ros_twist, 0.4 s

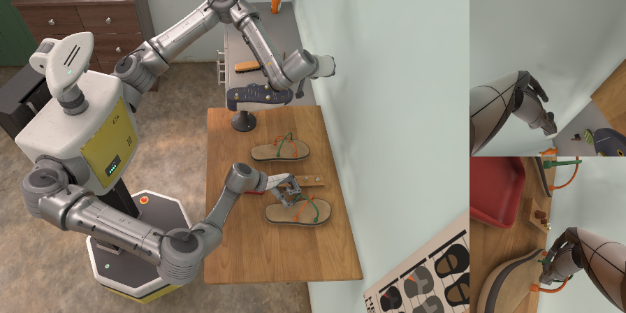R 712 99 50, 75 -30 -59, 41 91 6, 0, tips 18 40 121, 20 63 123, 7 49 68, -11 47 60. L 660 483 288, -28 64 -72, -90 -44 -4, 13, tips 16 -30 122, 18 -72 124, 7 -47 80, -11 -43 71. Base. Camera 690 -472 1063, -19 55 -81, 95 32 0

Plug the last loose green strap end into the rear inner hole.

right_twist: {linear: {x: -0.003, y: -0.005, z: -0.010}, angular: {x: 0.01, y: -0.12, z: 0.00}}
right_gripper: {position: 0.000}
right_thumb: {thumb_x: 0.000, thumb_y: 0.000, thumb_z: 0.000}
right_index: {index_x: 0.000, index_y: 0.000, index_z: 0.000}
right_middle: {middle_x: 0.000, middle_y: 0.000, middle_z: 0.000}
right_ring: {ring_x: 0.000, ring_y: 0.000, ring_z: 0.000}
left_twist: {linear: {x: 0.000, y: 0.000, z: 0.000}, angular: {x: 0.00, y: 0.00, z: 0.00}}
left_gripper: {position: 0.013}
left_thumb: {thumb_x: 0.000, thumb_y: 0.000, thumb_z: 0.000}
left_index: {index_x: 0.000, index_y: 0.000, index_z: 0.000}
left_middle: {middle_x: 0.000, middle_y: 0.000, middle_z: 0.000}
left_ring: {ring_x: 0.000, ring_y: 0.000, ring_z: 0.000}
cmd_vel: {linear: {x: 0.000, y: 0.000}, angular: {z: 0.000}}
